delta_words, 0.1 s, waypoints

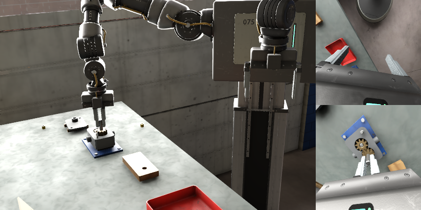R -234 518 1215, 0 100 0, 100 0 7, 12. L 288 318 907, 0 100 0, 97 0 -22, 110. Base. Camera 619, -2 35 94, 100 4 0

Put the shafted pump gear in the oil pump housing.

R down 7 close 12 L away 1 B500500500
